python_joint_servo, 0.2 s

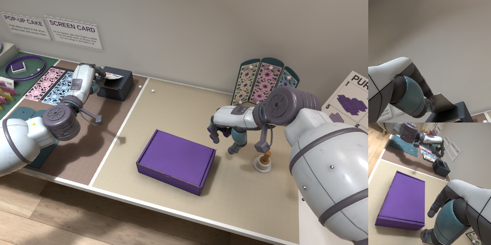R joints 70 66 -59 98 98 -58 -42, 671 -342 148, 1 0 -100, 45 89 0, 18, tips 21 31 153, 23 84 155, 9 55 93. L joints 47 30 -49 97 -48 -53 94, 848 134 134, 82 3 -57, -56 -19 -81, 0, tips 22 -49 153, 25 -65 155, 9 -54 86. Torso joints 513. Base. Camera 236 -320 745, 62 14 -77, 26 -97 3
right.servo_j([1.224, 1.146, -1.034, 1.710, 1.719, -1.007, -0.738])
right.gripper.move(0.018)
right.move_thumb(0.021, 0.031, 0.153)
right.move_index(0.023, 0.084, 0.155)
right.move_middle(0.009, 0.055, 0.093)
left.servo_j([0.818, 0.515, -0.853, 1.688, -0.842, -0.930, 1.635])
left.gripper.move(0.000)
left.move_thumb(0.022, -0.049, 0.153)
left.move_index(0.025, -0.065, 0.155)
left.move_middle(0.009, -0.054, 0.086)
torso.move(0.513)
base.move(0.000, 0.000, 0.000)

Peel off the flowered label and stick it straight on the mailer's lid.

right.servo_j([1.224, 1.147, -1.034, 1.711, 1.719, -1.007, -0.738])
right.move_thumb(0.022, 0.032, 0.153)
right.move_middle(0.008, 0.055, 0.093)
left.servo_j([0.845, 0.524, -0.839, 1.733, -0.775, -0.950, 1.567])
left.move_thumb(0.022, -0.057, 0.150)
left.move_index(0.027, -0.057, 0.152)
left.move_middle(0.009, -0.054, 0.083)
